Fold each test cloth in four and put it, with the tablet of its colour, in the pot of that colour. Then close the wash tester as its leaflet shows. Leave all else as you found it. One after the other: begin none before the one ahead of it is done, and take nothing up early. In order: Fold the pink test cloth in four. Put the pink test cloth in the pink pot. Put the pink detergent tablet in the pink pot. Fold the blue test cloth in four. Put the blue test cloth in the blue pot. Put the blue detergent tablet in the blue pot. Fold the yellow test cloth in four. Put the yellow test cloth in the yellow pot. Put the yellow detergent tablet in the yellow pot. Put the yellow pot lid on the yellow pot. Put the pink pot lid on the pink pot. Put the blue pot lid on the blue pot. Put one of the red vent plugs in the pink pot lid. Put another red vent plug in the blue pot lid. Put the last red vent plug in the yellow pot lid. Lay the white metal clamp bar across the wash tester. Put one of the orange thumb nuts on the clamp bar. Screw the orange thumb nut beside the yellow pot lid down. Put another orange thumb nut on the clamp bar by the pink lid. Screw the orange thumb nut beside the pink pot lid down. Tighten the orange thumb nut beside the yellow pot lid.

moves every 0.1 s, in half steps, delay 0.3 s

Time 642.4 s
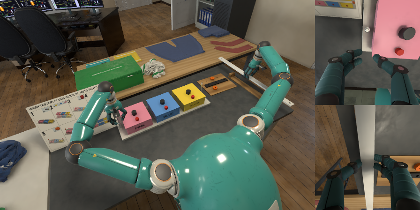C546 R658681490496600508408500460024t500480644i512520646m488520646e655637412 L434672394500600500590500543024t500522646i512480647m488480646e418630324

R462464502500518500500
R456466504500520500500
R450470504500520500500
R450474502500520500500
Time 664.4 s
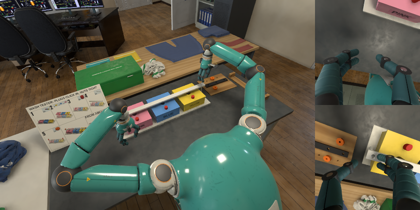C546 R575666473500600500433500426044t500469645i512530647m488530647e629635429 L455670361500600500581500558039t500529646i512472647m488472647e417630300

R545516524500470500500
R547518526500472500500
R543524526502472500500
R541528524502470500500
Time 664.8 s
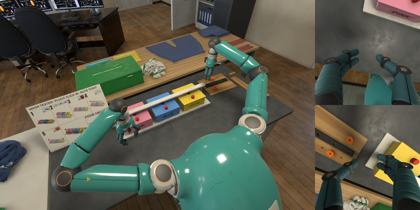C546 R584668478500600500451500413044t500469645i512530647m488530647e633635427 L455670361500600500581500558039t500529646i512472647m488472647e417630300

R537530522500470500500
R533534522500470500500
R527540517500472500500
R521546513500476500500
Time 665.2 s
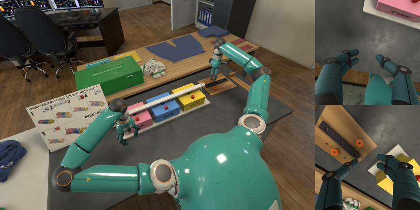C546 R593673484500600500472500404044t500469645i512530647m488530647e636638426 L455670361500600500581500558039t500529646i512472647m488472647e417630300

R516554509500480500500
R512558507500484500500
R508546504500490500500
R504530502502494500500
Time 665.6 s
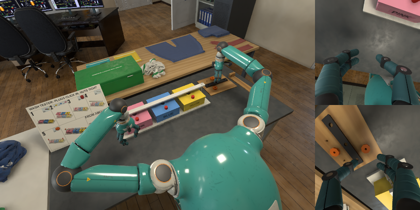C546 R599682487500600500491500400044t500469645i512530647m488530647e638641426 L455670361500600500581500558039t500529646i512472647m488472647e417630300

R500514500
R500506500
hold
hold
